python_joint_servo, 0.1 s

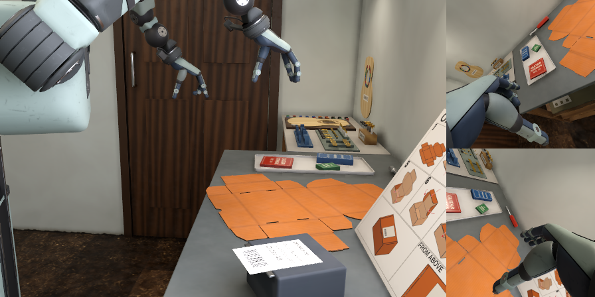R joints 134 -10 58 74 60 -15 -3, 558 65 302, 0 0 -100, 100 0 0, 81, tips 13 -10 103, 18 89 104, 3 90 105, -11 90 102. L joints 148 0 -55 128 -50 3 -31, 413 381 226, 0 0 -100, -100 0 0, 69, tips 13 10 103, 15 -89 104, 3 -53 95, -10 -59 99. Torso joints 723. Base. Camera 166 -906 390, 26 94 -25, 97 -26 1
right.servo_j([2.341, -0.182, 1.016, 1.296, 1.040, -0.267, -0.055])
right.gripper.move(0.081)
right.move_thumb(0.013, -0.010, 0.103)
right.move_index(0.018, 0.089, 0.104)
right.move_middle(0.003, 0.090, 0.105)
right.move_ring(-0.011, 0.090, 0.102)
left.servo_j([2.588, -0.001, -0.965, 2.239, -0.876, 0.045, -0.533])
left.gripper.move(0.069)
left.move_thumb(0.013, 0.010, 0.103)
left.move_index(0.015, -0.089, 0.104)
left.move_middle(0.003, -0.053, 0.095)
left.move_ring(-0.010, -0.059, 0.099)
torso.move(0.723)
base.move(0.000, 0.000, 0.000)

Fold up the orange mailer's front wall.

right.servo_j([2.341, -0.183, 1.016, 1.294, 1.040, -0.268, -0.055])
left.servo_j([2.587, -0.001, -0.965, 2.238, -0.875, 0.045, -0.533])
left.gripper.move(0.061)
left.move_index(0.013, -0.089, 0.104)
left.move_middle(0.005, -0.036, 0.063)
left.move_ring(-0.008, -0.034, 0.057)
